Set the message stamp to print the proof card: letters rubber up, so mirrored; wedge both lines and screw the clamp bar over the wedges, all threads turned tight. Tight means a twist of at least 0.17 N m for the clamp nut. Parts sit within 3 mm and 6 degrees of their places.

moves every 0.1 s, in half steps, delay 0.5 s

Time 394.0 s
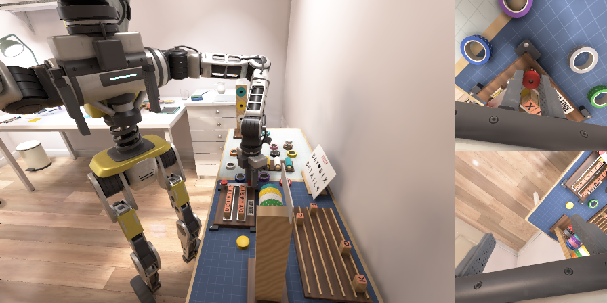C531 R452531335500600500570500572110e386489309 L513620396500600500533500406024e525533461

L500500500500602500500
L500500500500602500500
L500500500500598500500
L500500500500582500500e501488493
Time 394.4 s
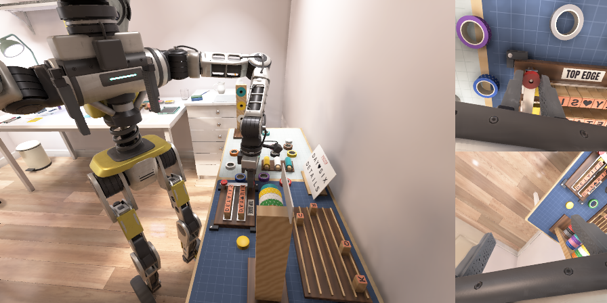C531 R452531335500600500570500572110e386489310 L513620396500600500458500409024e525531459

L500500500500560500500
L500500500500532500500
hold
L500500500500502500500
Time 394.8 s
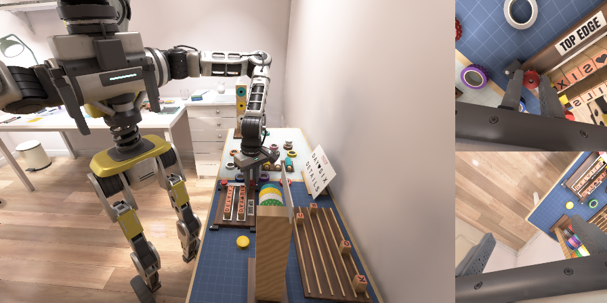C531 R452531335500600500570500572110e386489310 L513620396500600500407500464024e525530458

hold
hold
L500500500500500500510
L500500500500500500505
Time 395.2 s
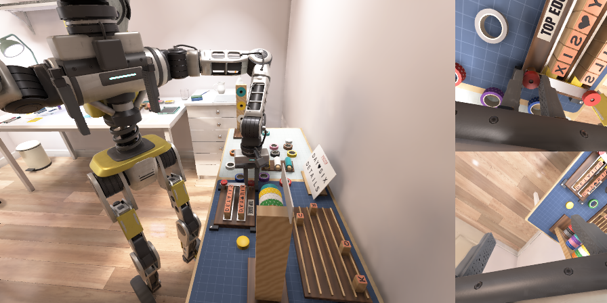C531 R452531335500600500570500572110e386489309 L513620396500600500400500501024e525528457

L500500500500496500500
L500500500500476500500
L500500500500452500500
L500500500500426500500
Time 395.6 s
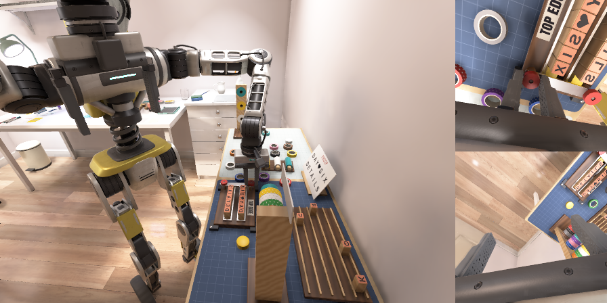C531 R452531335500600500570500572110e386489309 L513620396500600500400500501026e525528458

L500502500500408500500
L500500500499402498500
L501500502500400500500e499506503
L500500500500398500500
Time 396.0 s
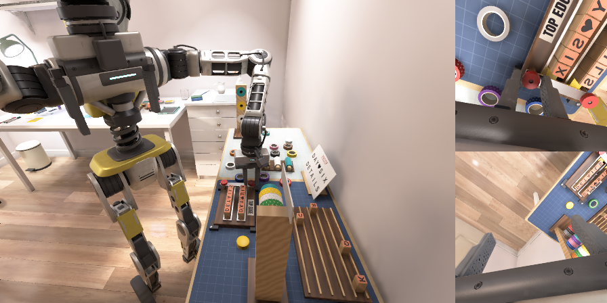C531 R452531335500600500570500572110e386489309 L513620396500600500402500483029e525529458

L500500500500398500500
L500500500500400500500
L500500500500400500500e500504504
L500500500500400500500
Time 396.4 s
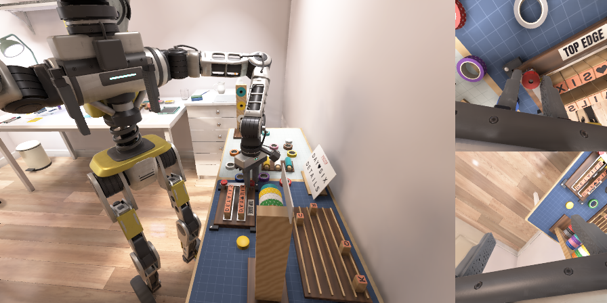C531 R452531335500600500570500572110e386489309 L513620397500600500438500421029e525531459

L500500500500400500500
L500500500500398500500
L500500500500398500500e499504503
L500500500500400500500
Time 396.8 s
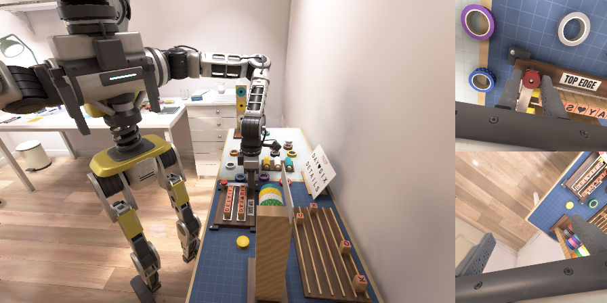C531 R452531335500600500570500572110e386489309 L513620396500600500511500401029e525533460

L499500498500400500500
L500502500500398500500
L501500502500398500500e499506503
L500500500500400500500
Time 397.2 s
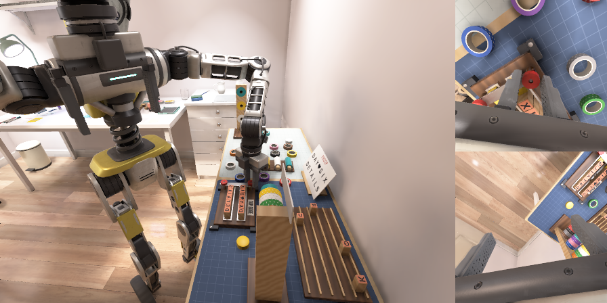C531 R452531335500600500570500572110e386489310 L513620397500600500577500436029e524535461

L499500498500400500500
L500500500500400500500
L501500502500400500500e498506505
L500500500500398500500
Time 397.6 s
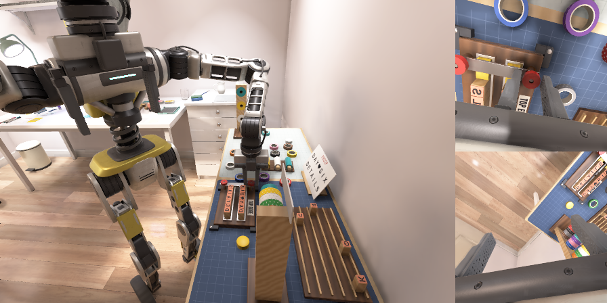C531 R452531335500600500570500572110e386489309 L513620397500600500600500508029e524536462

L499500498500398500500
L498500501500400500500e498506505
L501500502499400498500
L500500500499400498500
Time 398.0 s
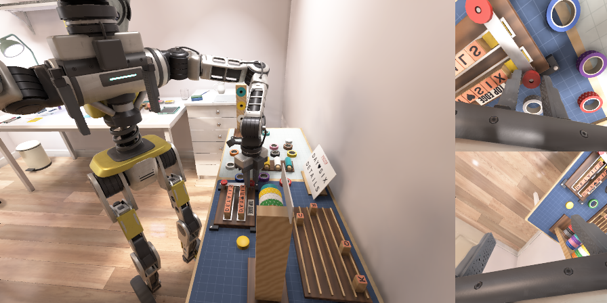C531 R452531335500600500570500572110e386489310 L513620397500600501566500575029e524538463

L500500500498398501500e497508503
L500500500498398501500
L500500500500402500500
L500500500500420500500
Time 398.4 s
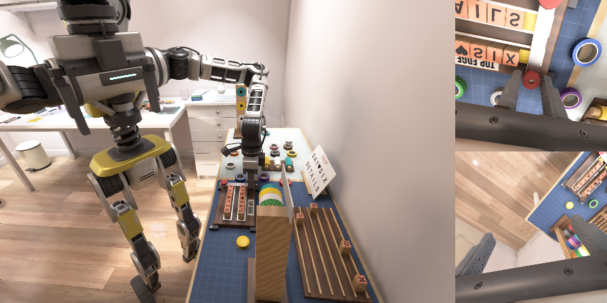C531 R452531335500600500570500572110e386489309 L513620396500600500504500600029e523540463

L499500498500440500500
L500500500500466500500e502496499
hold
hold
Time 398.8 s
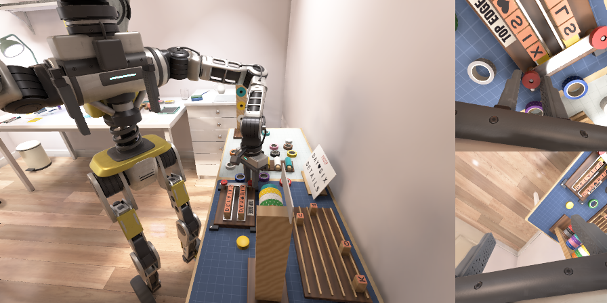C531 R452531335500600500570500572110e386489309 L513620397500600500427500568029e522542465

L500500500500500500471
hold
hold
hold
